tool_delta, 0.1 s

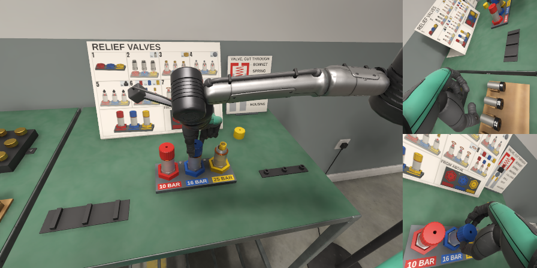R 3 332 362, -1 100 -1, 30 1 96, 36, tips 14 21 124, 24 73 125, 6 72 125, -10 42 56, -22 41 51. L -503 281 200, 0 100 0, -62 0 -79, 13, tips 17 -27 107, 17 -67 108, 6 -43 74, -10 -41 66, -22 -40 59. Base. Head -22 31. Camera 433, 4 63 78, 100 -6 0

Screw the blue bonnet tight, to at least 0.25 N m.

R499501500500500448504t500498500i500501500m500502500r500499501l500500502 L501499499500500500500i500500500m500500499r500500500l500500500 B500500500 E501500
